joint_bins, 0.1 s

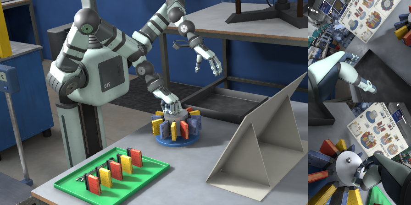R joints 147 2 46 123 43 4 19, 457 -37 101, 1 0 -100, 100 3 1, 4, tips 15 28 90, 15 51 91, 6 37 56, -8 34 51. L joints 158 53 49 129 66 -4 -21, 442 242 184, 0 1 -100, -100 4 0, 81, tips 13 10 103, 18 -89 104, 3 -89 105, -11 -90 102. Torso joints 597. Base. Camera 1416 -1276 784, -60 71 -37, 79 61 -9

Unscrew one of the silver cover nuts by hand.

124 146 121 127 104 125 73 0 128 128 128 129 127 128 128 128 128 128 128 128 128 128 128 128 128 128 128 255 128 128 128 128 128 128 128 128 128 128 128 128 128 128 128 128
